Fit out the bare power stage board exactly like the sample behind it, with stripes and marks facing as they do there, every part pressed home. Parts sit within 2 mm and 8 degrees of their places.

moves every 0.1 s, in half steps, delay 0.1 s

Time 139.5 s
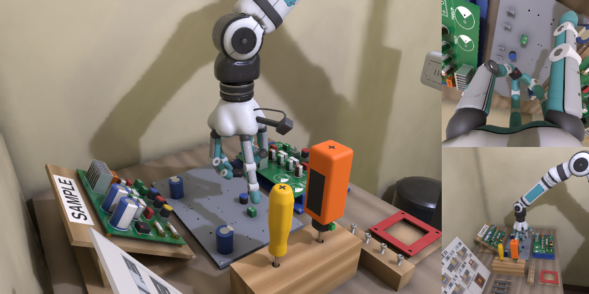C527 R509586397499600500401499511019t500483646i598468641m510515645r490515646l407470643e585458419

R636500533500598498500
R615508529500584498500
R586520521498562498500
R550532513498536498500
R521536508500516498500
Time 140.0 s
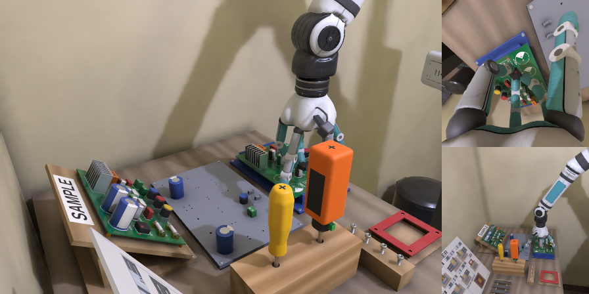C527 R541588404499600500440500580019t500483646i598468641m510515645r490514646l411471645e601444422

R506528503
R502516502
R502506502m498493497
hold
hold
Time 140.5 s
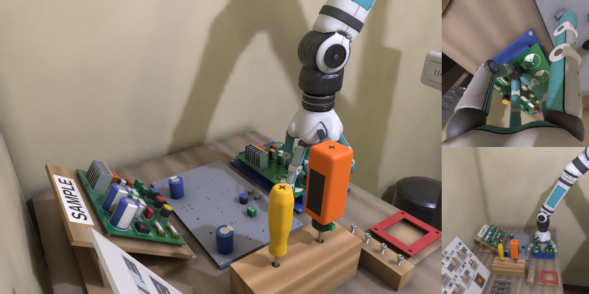C527 R544595405500600500446500584019t500483646i598468641m510515645r490514646l411471645e597447421

hold
R502500502502496498500
R502502502503494494500
R502502500
R502502502
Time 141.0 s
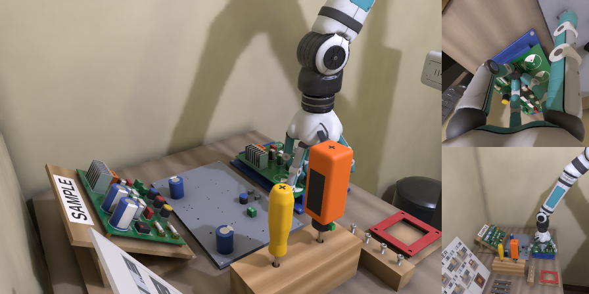C527 R544595405502600501444500583019t500483646i598468641m511515646r490514646l411471645e597448421

R502502502
R502502502
R500504502
hold
R502502502
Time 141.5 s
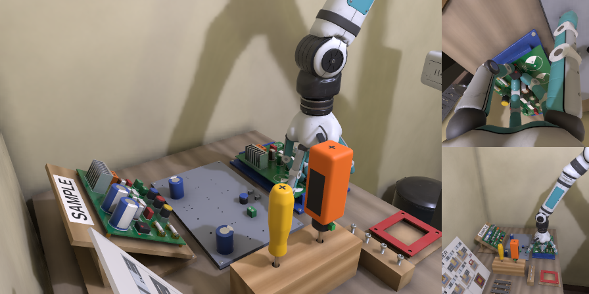C527 R544596405503600502444500583019t500484646i598468641m511515646r490515646l411471645e596448420

hold
hold
R502500502t500514492m496490495r504489494
R502498502t500511494i501500499m496492496r504491495
Rt500504498i501500500m499497499r501497499
Rt500499500m500501500r500501500
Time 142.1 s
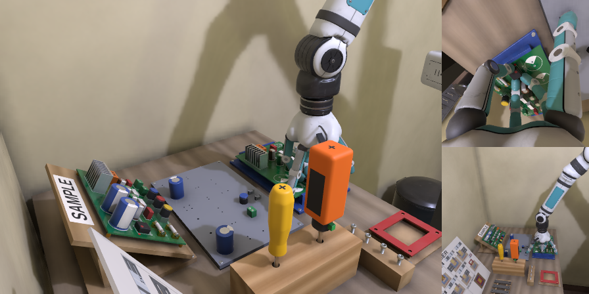C527 R544596405503600501444500583019t500483646i597469642m510515646r490514646l411471645e596448420

Rm501501500r499501500
Rt500499500
Rt500499500i499500501m501501500r499501500
Rt500498500i500500501m501501500r499501500
Ri499500501m502501500
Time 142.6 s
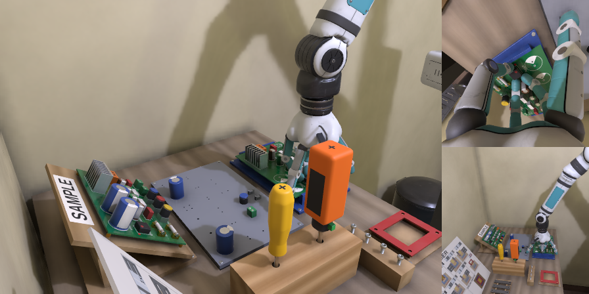C527 R544596405503600501444500583023t500482646i598468641m512517646r489517646l411471645e596448420

Rt500498500i499500500m501501500
R502490502500502502500i500499500
R502480502497504504500i501500499
R502476502497502504500t500499500i506498496l492498496
R502482502497502504500i509497493m500499500r499500500l487496492
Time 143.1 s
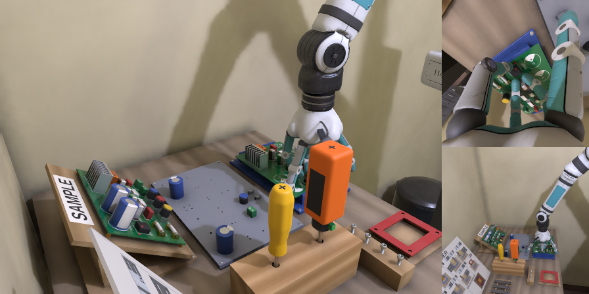C527 R544594405501600500445500584026t500480646i598468641m513518646r489517646l411471645e598447421

R502490502i512496491l487496492
Rm500500501l487496491
Ri507498494l490497492
Rt500501500i506498494m499500500r501499500l490497492
Rt500504500m497496500r503496500
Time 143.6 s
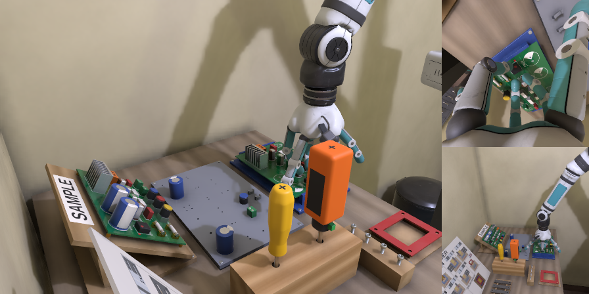C527 R544592405500600500446500584026t500479646i609464633m513517647r488517646l393465634e599445422

hold
Rt500504500m497496500r503496500
Rt500504500m497495500r503496500
Rt500504500m497495500r503496500
Rt500504501m497495500r503495500
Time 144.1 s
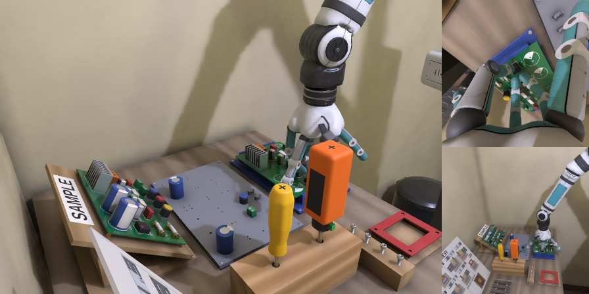C527 R544592405500600500446500584014t500485646i609464633m509512647r492512647l388464629e599445422

Rt500504500m496495499r503495499
Rt500505500m496495499r503495499
Rt500506499m495494501r504495501
Rt500505500r505495502
hold
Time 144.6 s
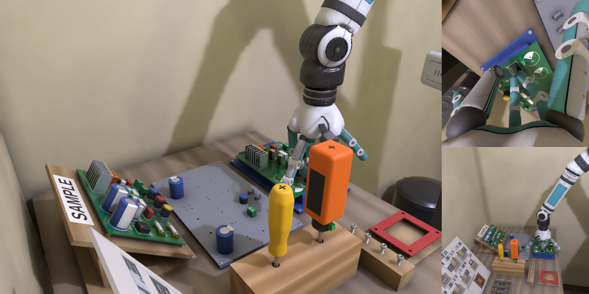C527 R544592405500600500446500584001t500492646i609464633m506506649r493506649l388464629e599445422

Rt500504498i504499497m493493497r506495495l501500501
R500506502t500510494i501500499m490489494r510489493l505501504
R500514502t500511493i496502504m489489493r510490493l506502505
R502512502t500504498i494502505m494495497r506496497l506502505
R502512500t500503498i494502505r506497497l506502505
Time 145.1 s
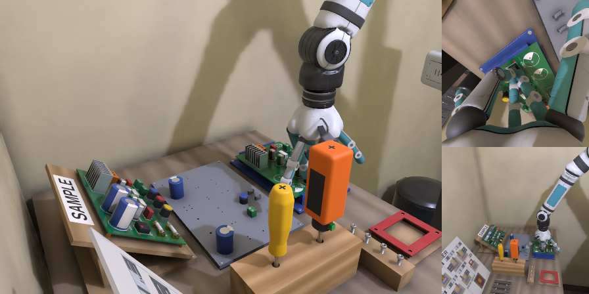C527 R544593405500600500446500584000t500493647i608465634m506503650r494503650l392465633e598446422

R502514500m494497497r505497497l506502505
R502516500i499500501m495497497l506502504
Rl503501502
Ri501499499
Rt500504498i502499498
Rm495498498
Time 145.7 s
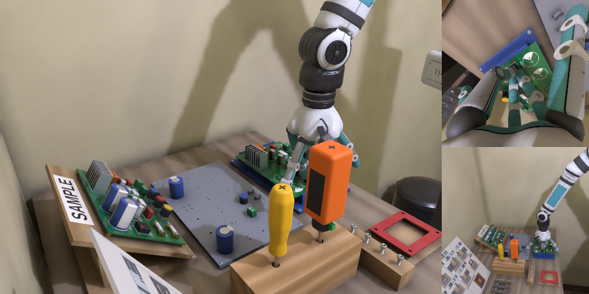C527 R544593405499600500446499584000t500492647i604466637m506503650r493502649l400467639e598446421

R504512501t500503498
R504494501l499500499
R500474500500494498500i504499497r505498498
R486464498500476500500t500498499i507498495m498501499r502501499l496499498
R471470493498456500500t500490500i507498494m503509499r497508499l492497494
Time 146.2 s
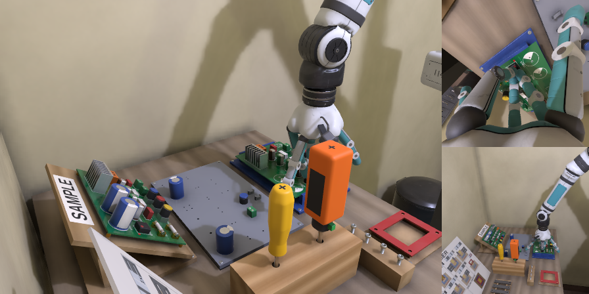C527 R544591405500600500444500583000t500492647i603466638m506504650r493503650l399467638e600445422

R451486489500430500500t500486500i507498494m507514499r494511497l490497492
R436496484500408500500t500488500i507498494m507514499r493513499l495498495
R430498481500398500500i504499496m506510498r494510498
R430498483500396500500t500498500i503499497m503504498r497506499l496499496
R430498483500396500500l496499496
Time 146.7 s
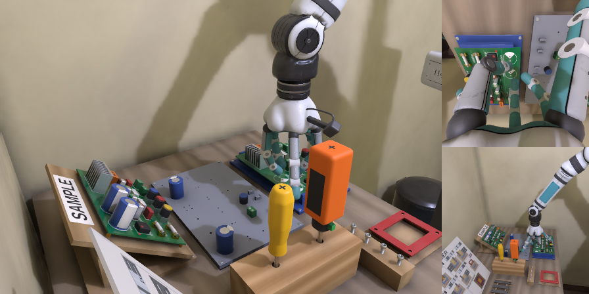C527 R529588401500600500404500527025t500478646i611464631m512517648r487515647l392465634e595449420

R430498483498396500500l496499497
R436504484498406502500t500501500i503499497m499500500r501500500
R447516488500424502500l496499496
R467524494500448502500l497499497
R484530497500472502500
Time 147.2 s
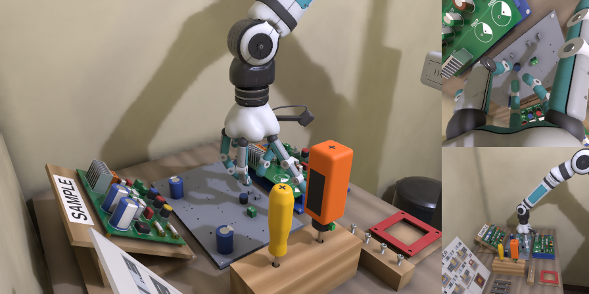C527 R511589396501600500419500442028t500478646i611464631m513518647r487518646l390464631e585459418

R496526501
R500516502
R502506502500500500500
hold
hold
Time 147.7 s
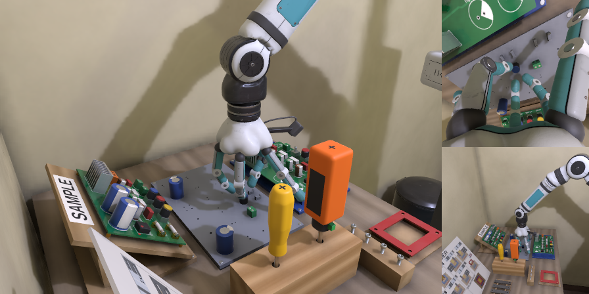C527 R509595395500600500427500432027t500479646i611464631m512518647r487517646l388464630e581464417

R502508500
R502516500
R502520502
R502518502t500501500m499498500
R502514502t500504500i502499498m498496500r502497500
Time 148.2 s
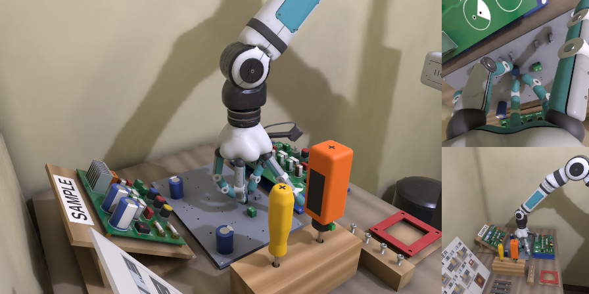C527 R509598395500600500427500432027t500479646i611464631m512518647r487517646l388464629e580466416

R502508502m497496500
Rt500504500m497496500r502497500
Rt500504500m497496500r503497500
Rt500504501m497496500r503497501
Rt500504500m497495499r503496500
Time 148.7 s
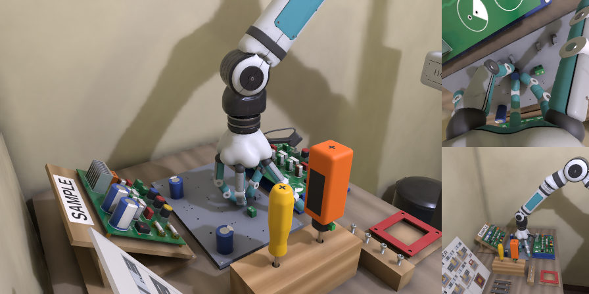C527 R509601395500600500427500432017t500484646i612463630m509513647r490514646l388464629e579467416

Rt500499500m500499499r503495500
Rt500506497m496495497r503495497
R502496502t500516490i498501502m492488492r508489492l505501504
R502490502t500524484i494502505m488483487r511485487l506502505
R502474502t500519488i492503507m490487490r509488490l506502505
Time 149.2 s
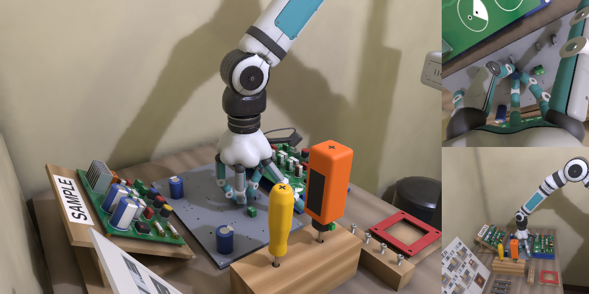C527 R509601395500600500427500432012t500485647i612463630m508511647r492511647l388464630e579467416

R507456507t500517489i492503506l506502505
R523438529i495502503l506502505
R545430557m491487491l506502504
R568444585i501500499l506502504
R585466605t500519488m490485489r511487490l506502504
